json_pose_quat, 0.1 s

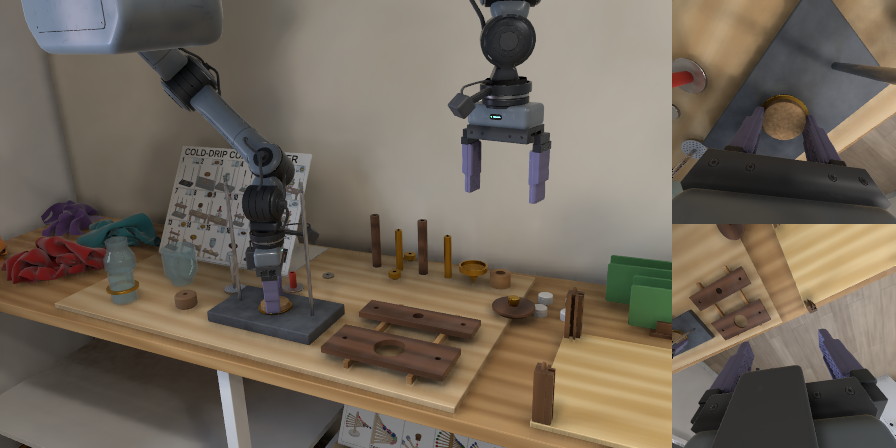R 303 -461 346, 0 0 -100, 0 -100 0, 94. L 233 15 54, 0 0 -100, -71 -70 0, 55. Base. Camera -488 -912 611, 66 67 -33, 70 -72 -7
{"right": {"position": [0.303, -0.461, 0.346], "rotation": [0.000, -1.000, 0.000, 0.000], "gripper": 0.094}, "left": {"position": [0.233, 0.015, 0.054], "rotation": [0.000, -0.922, 0.387, -0.002], "gripper": 0.055}, "base": [0.000, 0.000, 0.000]}

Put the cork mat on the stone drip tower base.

{"left": {"position": [0.233, 0.015, 0.053], "rotation": [-0.002, -0.922, 0.388, -0.001], "gripper": 0.070}}
